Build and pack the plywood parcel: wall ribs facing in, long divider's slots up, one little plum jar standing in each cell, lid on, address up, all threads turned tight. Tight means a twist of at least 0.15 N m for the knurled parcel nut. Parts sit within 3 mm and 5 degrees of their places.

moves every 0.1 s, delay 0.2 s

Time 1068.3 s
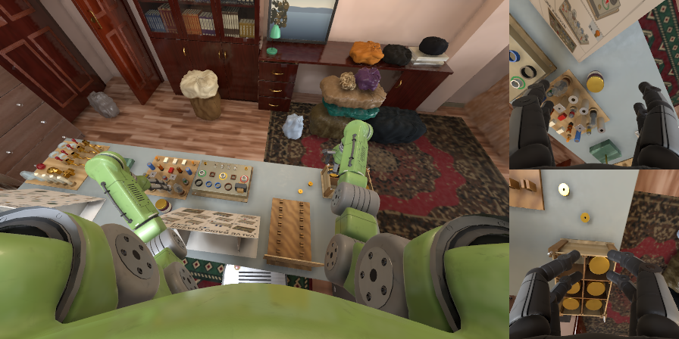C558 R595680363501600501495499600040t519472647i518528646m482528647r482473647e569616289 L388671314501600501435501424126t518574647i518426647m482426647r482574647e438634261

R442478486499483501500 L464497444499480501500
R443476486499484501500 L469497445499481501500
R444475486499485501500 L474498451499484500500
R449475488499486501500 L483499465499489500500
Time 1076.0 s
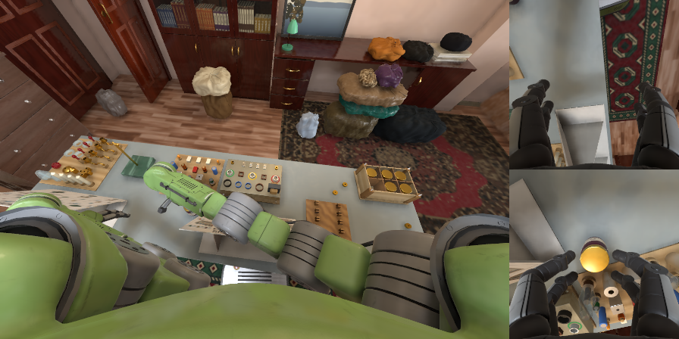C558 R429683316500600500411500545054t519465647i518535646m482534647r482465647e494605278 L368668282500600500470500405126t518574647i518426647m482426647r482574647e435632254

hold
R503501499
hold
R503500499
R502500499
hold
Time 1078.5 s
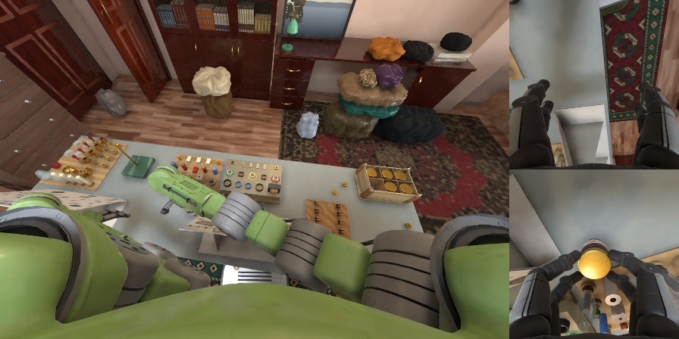C558 R429688316500600500411500546036t519475647i518527647m482526647r482475647e494606279 L368668282500600500470500405126t518574647i518426647m482426647r482574647e435632254

Rt500513496i500481494m500482494r500516495
Rt499513496i500482494r500516495
R501497499
R501493499
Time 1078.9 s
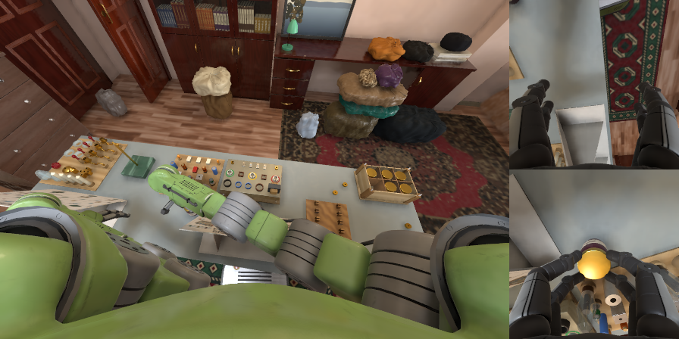C558 R429688316500600500411500546034t519476646i518525646m482523646r482477646e494606279 L368668282500600500470500405126t518574647i518426647m482426647r482574647e435632254

R501492499
R501495499
R501497499
Rt500515495i500480493m500481493r500518494
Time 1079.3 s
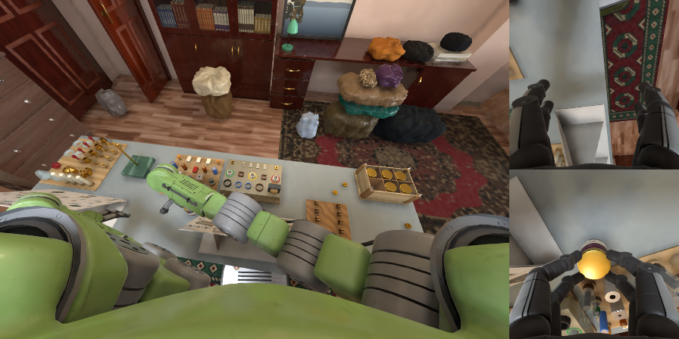C558 R429686316500600500411500546034t519476646i518525646m482523646r482477646e494606278 L368668282500600500470500405126t518574647i518426647m482426647r482574647e435632254

Rt500517494i500477492m500478492r500521492
Rt500518493i500475490m500476490r500523491
hold
R501497499m500476491
R501492499
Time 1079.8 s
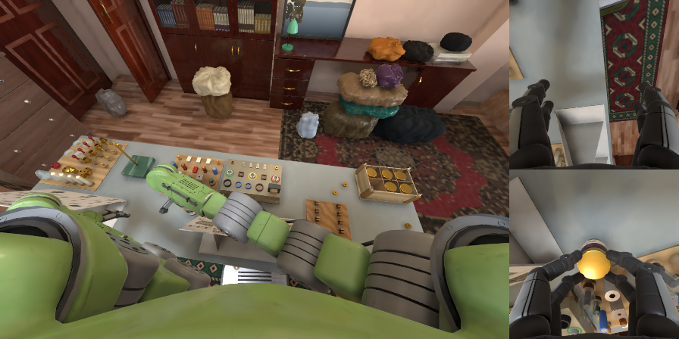C558 R429686316500600500411500546033t519476646i518525646m482523646r482477646e494605278 L368668282500600500470500405126t518574647i518426647m482426647r482574647e435632254

R501484499
R501477500
R501470500e501491500
R502466500e501490500
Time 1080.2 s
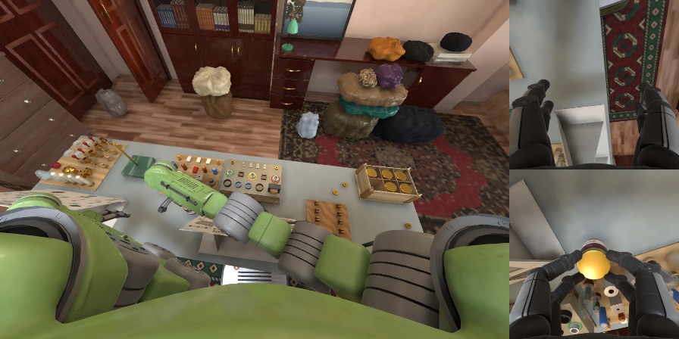C558 R429680316499600500411500546033t519476646i518525646m482523646r482477646e495604278 L368668282500600500470500405126t518574647i518426647m482426647r482574647e435632254

R502463501
R503461501
R504462502
R506463504500501499500
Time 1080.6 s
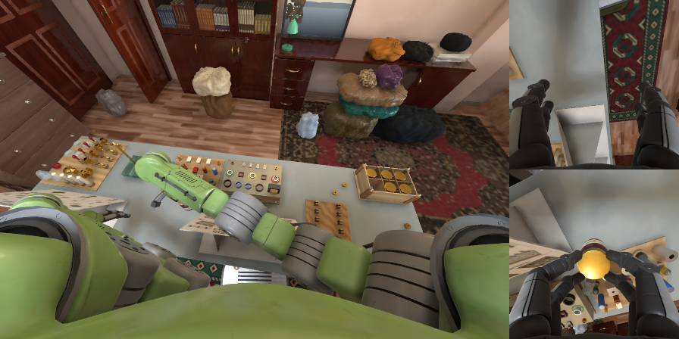C558 R429666317499600500411499546033t519476646i518525646m482523646r482477646e497601277 L368669282500600500470500405126t518574647i518426647m482426647r482574647e435632254

R513468508500502499500
R521474513500503499500
R532482519500505500500
R540487525499507500500
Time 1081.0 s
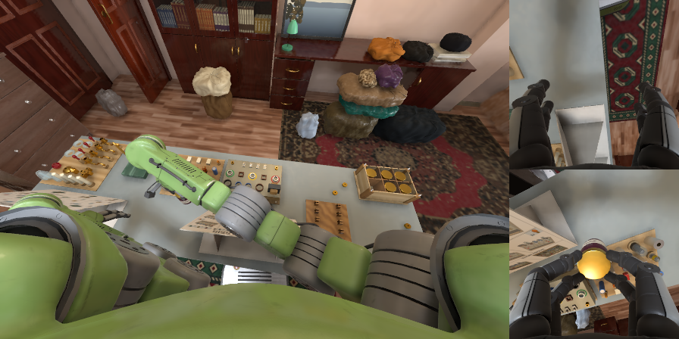C558 R434653321500600500412500548033t519476646i518525646m482523646r482477646e500595278 L368669282500600500470500405126t518574647i518426647m482426647r482574647e436632254

R546491529499508499500
R547492530500508499500e523501511
R547494530500508499500e523502510
R548494529500508499500e522501511
